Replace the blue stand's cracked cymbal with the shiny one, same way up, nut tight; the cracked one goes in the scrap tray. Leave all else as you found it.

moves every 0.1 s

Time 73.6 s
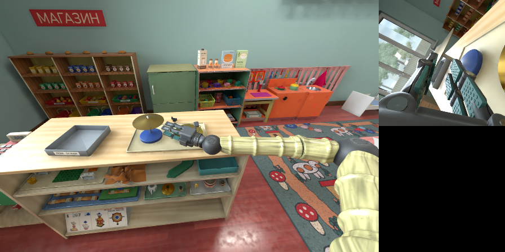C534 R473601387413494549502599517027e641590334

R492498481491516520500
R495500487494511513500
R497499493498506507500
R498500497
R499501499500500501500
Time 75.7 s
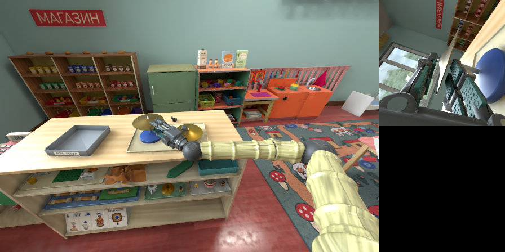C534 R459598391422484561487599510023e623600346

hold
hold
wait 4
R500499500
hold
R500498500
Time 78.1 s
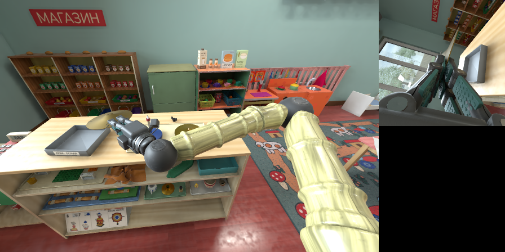C534 R437568350423496563496600502003e593563359

R466482461498500497500
R463485466497500497500
R459489473497500496500e442476503
R455495482496500495500e443483501
R452501494496500496500e448490500
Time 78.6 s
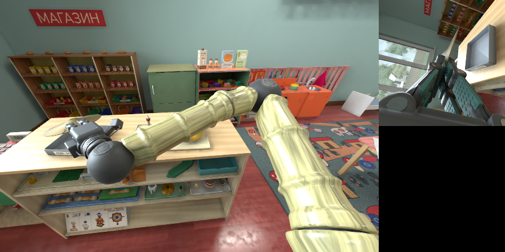C534 R414561334423507564506600495003e562548362

R453507506496500496500e455497499
R456513517497500496500e465504500
R460517527497500496500e474509501
R464520533497500497500e480514502
R466522537498501497500e481515502
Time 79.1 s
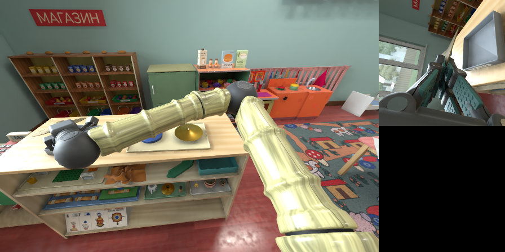C534 R391569345425517563513598488003e543550361

R467523538498500497500
R470523539498500498500
R473524541498500498500
R474524543498500498500e486516501
R474524543498500497500e484515500
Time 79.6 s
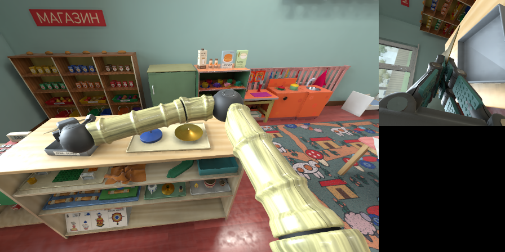C534 R374582367426524563518597484003e533557362

R475524543498501498500e482515499
R476524540499501498500e482516499
R479525536499500498500
R483523528499500499500
R490518519
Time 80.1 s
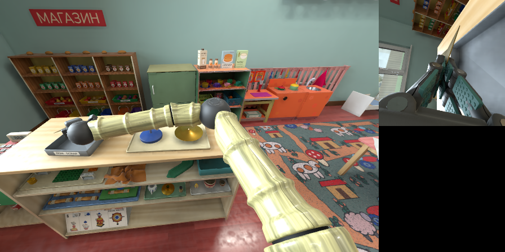C534 R362595385428529563522596481003e523565361

R495512510
hold
R501501502
hold
hold
R501503500
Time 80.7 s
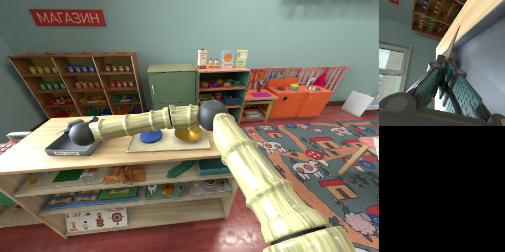C534 R361597386428529563522596481003e522567361

R502508500
R502514500
R502518500
R502519500
R502517500e500513501
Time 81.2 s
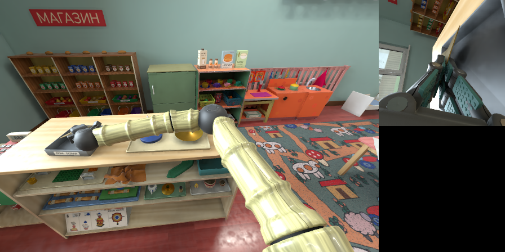C534 R362604386428529563522596481003e523572361

R501511500e501511501
R500505500500500500500e499505500
R500501500e499502500
Re499502500
hold
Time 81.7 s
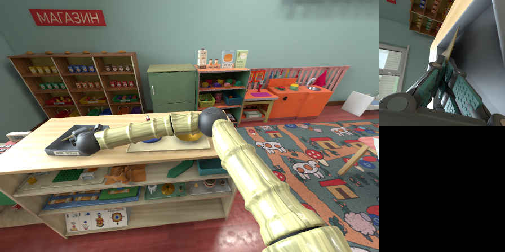C534 R363608387428529563522596481003e523574361

R500500499
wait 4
R500499499
hold
hold
hold
R500500500500500500521
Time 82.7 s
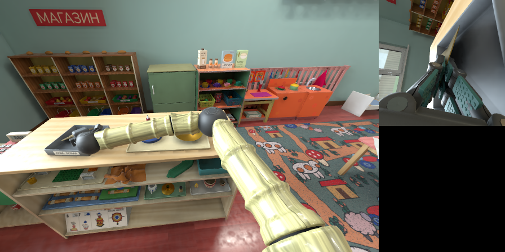C534 R363608386428529563522596481003e522574361

hold
hold
R501500500500500499500
R502501499498500498500
R502503497496500496500
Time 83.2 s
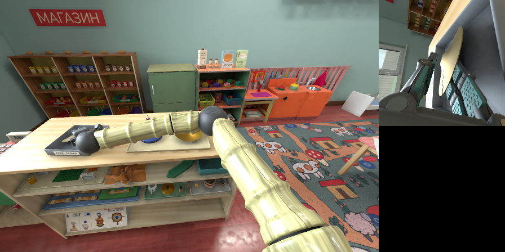C534 R363608386428532562524595479027e523573361

R504506496493500492500
R506508495490500488500
R508509494488500486500
R507509493487500486500e492474494
R506508493488500487500e493482495
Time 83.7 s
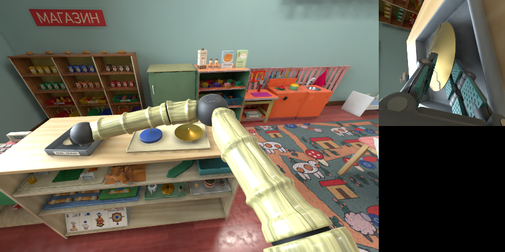C534 R366613383438558553543582462027e520560359

R506507494490500488500
R508499493493500491500
R510491491496500496500
R513480490499500500500
R513474489501500502500
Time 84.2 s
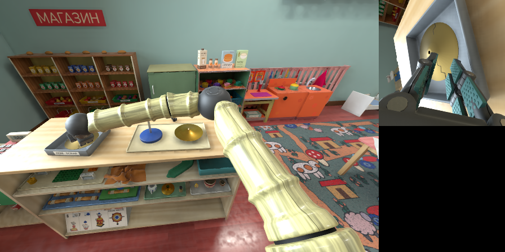C534 R372609379444567548551574456027e521553358

R510476491502500502500
R507483494
R503492496
hold
hold
hold
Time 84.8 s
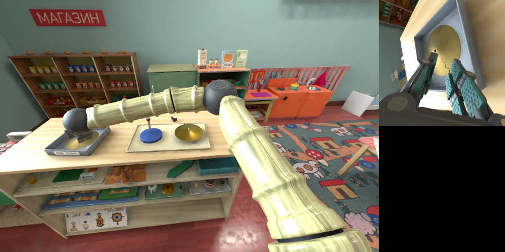C534 R374603376443566549550575457027e525548358

hold
hold
R507499501501502500500
R517499502502504501500
R530498504503506502500e523497504
R541498506504508502500e531497505
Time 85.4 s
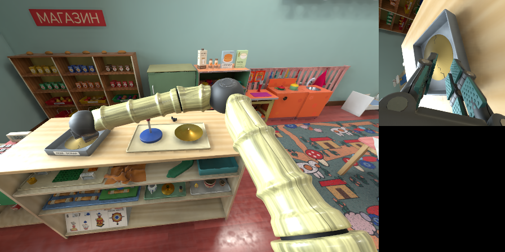C534 R384602378445563555545578456027e531547359

R548498506505510502500e535495504
R552498506505511502500e536494503
R553499506505512501500e535494502
R554499505505512501500e535495501
R553499503505512502500
